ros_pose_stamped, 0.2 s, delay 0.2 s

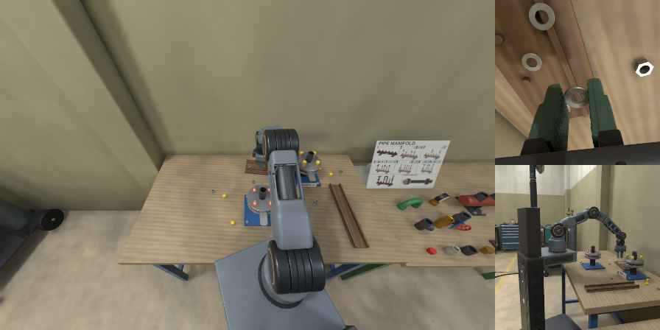R 597 -168 903, 0 0 -100, -83 56 0, 21. Base. Head -21 48. Camera 14 138 1610, 63 -24 -74, -36 -93 0
pose: {position: {x: 0.5968, y: -0.1675, z: 0.9031}, orientation: {x: -0.467, y: 0.884, z: 0.002, w: 0.002}}
gripper: {position: 0.0214}
base: {forward: 0.0000, left: 0.0000, turn_left: 0.000}
head: {pan: -0.365, tilt: 0.833}

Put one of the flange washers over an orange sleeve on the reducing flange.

pose: {position: {x: 0.5176, y: -0.1171, z: 0.9720}, orientation: {x: -0.381, y: 0.925, z: 0.005, w: -0.001}}
gripper: {position: 0.0000}
